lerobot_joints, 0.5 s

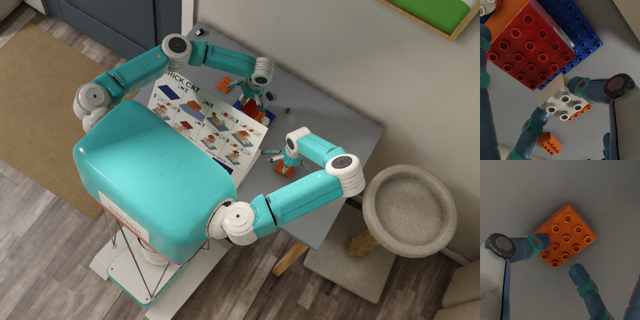R joints 99 51 -121 106 95 -46 52, 433 -233 56, 0 0 -100, 97 26 0, 29, tips 0 -21 123, 96 0 109, 0 21 123, -96 0 109. L joints 87 13 -80 57 -95 89 -113, 522 33 111, -2 15 -99, -99 -11 0, 25, tips 0 18 121, 76 0 122, 0 -20 122, -75 0 122. Torso joints 392. Base. Camera -337 -390 1732, 37 16 -92, 62 -78 11
{"right_j1.pos": 98.7, "right_j2.pos": 51.1, "right_j3.pos": -121.1, "right_j4.pos": 105.6, "right_j5.pos": 95.2, "right_j6.pos": -45.9, "right_j7.pos": 52.2, "right_grip.pos": 23, "right_thumb_x.pos": 0.0, "right_thumb_y.pos": -21.3, "right_thumb_z.pos": 123.1, "right_index_x.pos": 95.7, "right_index_y.pos": 0.0, "right_index_z.pos": 108.7, "right_middle_x.pos": 0.0, "right_middle_y.pos": 21.1, "right_middle_z.pos": 123.1, "right_ring_x.pos": -96.1, "right_ring_y.pos": 0.0, "right_ring_z.pos": 108.7, "left_j1.pos": 87.1, "left_j2.pos": 13.4, "left_j3.pos": -79.7, "left_j4.pos": 56.9, "left_j5.pos": -95.3, "left_j6.pos": 89.2, "left_j7.pos": -113.2, "left_grip.pos": 19, "left_thumb_x.pos": 0.0, "left_thumb_y.pos": 18.3, "left_thumb_z.pos": 121.2, "left_index_x.pos": 76.2, "left_index_y.pos": 0.0, "left_index_z.pos": 121.8, "left_middle_x.pos": 0.0, "left_middle_y.pos": -19.7, "left_middle_z.pos": 121.9, "left_ring_x.pos": -75.0, "left_ring_y.pos": 0.0, "left_ring_z.pos": 122.0, "t1.pos": 391.9, "forward.pos": 0.0, "left.pos": 0.0, "turn_left.pos": 0.0}

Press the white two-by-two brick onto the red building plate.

{"right_j1.pos": 98.7, "right_j2.pos": 51.1, "right_j3.pos": -121.1, "right_j4.pos": 105.6, "right_j5.pos": 95.2, "right_j6.pos": -45.9, "right_j7.pos": 52.2, "right_grip.pos": 23, "right_thumb_x.pos": 0.0, "right_thumb_y.pos": -21.4, "right_thumb_z.pos": 123.1, "right_index_x.pos": 96.0, "right_index_y.pos": 0.0, "right_index_z.pos": 108.5, "right_middle_x.pos": 0.0, "right_middle_y.pos": 21.4, "right_middle_z.pos": 123.2, "right_ring_x.pos": -96.1, "right_ring_y.pos": 0.0, "right_ring_z.pos": 108.8, "left_j1.pos": 86.6, "left_j2.pos": 11.4, "left_j3.pos": -80.5, "left_j4.pos": 54.3, "left_j5.pos": -96.0, "left_j6.pos": 87.8, "left_j7.pos": -117.2, "left_grip.pos": 8, "left_thumb_x.pos": 0.0, "left_thumb_y.pos": -8.8, "left_thumb_z.pos": 101.5, "left_index_x.pos": 75.8, "left_index_y.pos": 0.0, "left_index_z.pos": 122.0, "left_middle_x.pos": 0.0, "left_middle_y.pos": 19.8, "left_middle_z.pos": 90.8, "left_ring_x.pos": -75.4, "left_ring_y.pos": 0.0, "left_ring_z.pos": 122.3, "t1.pos": 391.9, "forward.pos": 0.0, "left.pos": 0.0, "turn_left.pos": 0.0}
